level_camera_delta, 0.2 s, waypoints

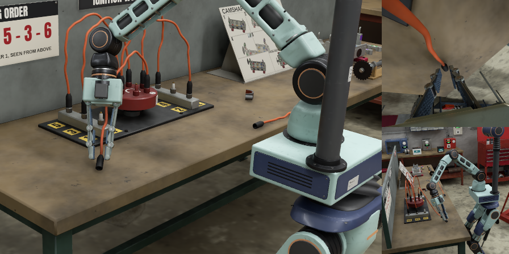R -196 614 1455, 1 89 -45, 100 0 2, 26. Base. Camera 659, 2 35 94, 100 -5 0

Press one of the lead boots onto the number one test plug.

R501513500501500500500 B500500500
